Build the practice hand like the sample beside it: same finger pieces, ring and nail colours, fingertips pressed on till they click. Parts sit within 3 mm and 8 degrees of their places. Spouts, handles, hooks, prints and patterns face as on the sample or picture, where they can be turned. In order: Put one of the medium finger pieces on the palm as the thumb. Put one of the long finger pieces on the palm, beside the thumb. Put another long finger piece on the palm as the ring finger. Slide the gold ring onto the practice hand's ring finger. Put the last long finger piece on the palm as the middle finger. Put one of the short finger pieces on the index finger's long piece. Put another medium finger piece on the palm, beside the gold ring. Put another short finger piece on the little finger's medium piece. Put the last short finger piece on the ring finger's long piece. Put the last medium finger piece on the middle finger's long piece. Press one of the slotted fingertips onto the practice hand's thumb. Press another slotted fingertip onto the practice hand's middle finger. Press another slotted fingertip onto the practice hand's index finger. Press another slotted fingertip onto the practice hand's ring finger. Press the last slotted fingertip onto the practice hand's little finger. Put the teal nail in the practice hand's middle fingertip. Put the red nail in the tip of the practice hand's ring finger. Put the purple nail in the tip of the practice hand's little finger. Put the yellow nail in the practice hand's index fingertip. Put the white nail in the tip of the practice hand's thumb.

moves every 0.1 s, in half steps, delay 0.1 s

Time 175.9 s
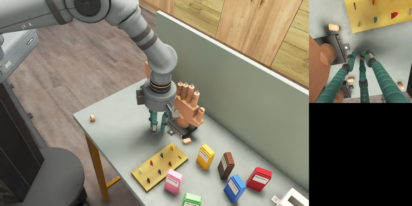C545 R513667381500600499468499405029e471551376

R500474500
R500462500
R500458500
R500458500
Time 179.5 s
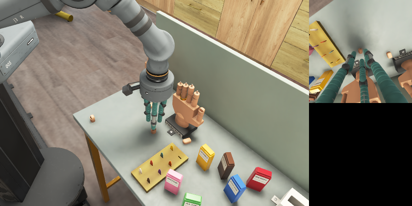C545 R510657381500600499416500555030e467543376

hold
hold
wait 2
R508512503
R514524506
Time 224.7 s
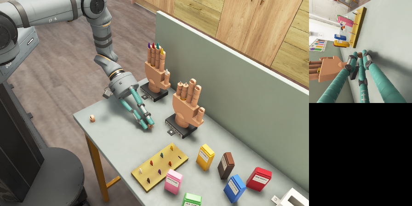C545 R506666387558544431420545461020e456576430

R500506500
R500508500
R500508500
R500500500
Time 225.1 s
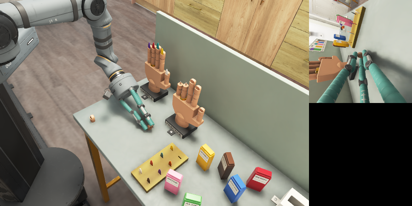C545 R506667387558543431420545461020e456577430

hold
hold
hold
hold
hold
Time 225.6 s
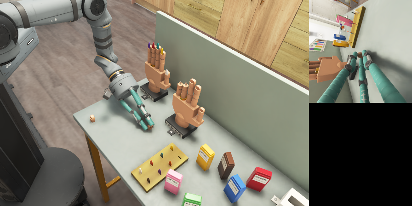C545 R506667387558544431420545461020e456577430

R500500500500500500510
R500500500500500500506
hold
hold
hold
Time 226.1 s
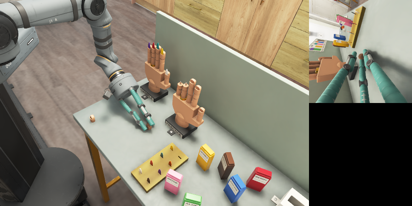C545 R506667387558544431420545461026e456577430

hold
R500482500
R500464500
R500450500510504499500
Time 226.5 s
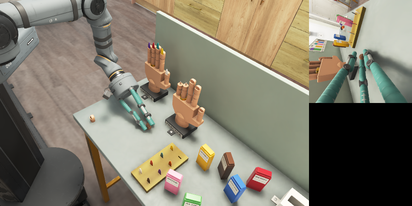C545 R506666387558544431420545461026e456575430

R501446499521510497500
R501458499534516493500
R500476497541522492504
R501486499544526492500
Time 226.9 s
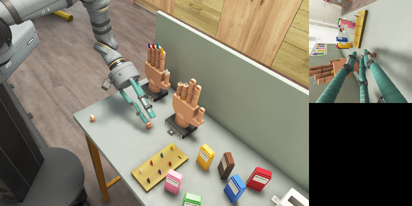C545 R506655387555553435419552474026e455560424

R501492499546528493500
R501494499545530496500
R503496497544532498500
R501498499543534499500
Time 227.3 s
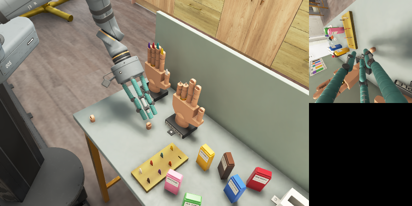C545 R506653386545571446420559510031e454547411

R501500499543534499500
R501500499540536502500
R500498497538538503500
R501500501538538506500
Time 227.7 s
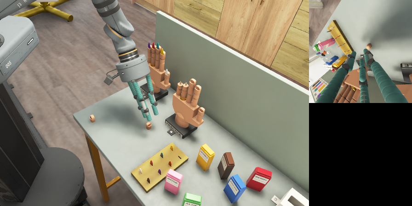C545 R506653386533585460428550548031e456539400

R500500500537540507500
R500500500534542510500
R499502499532542511500
R500502500531542513500
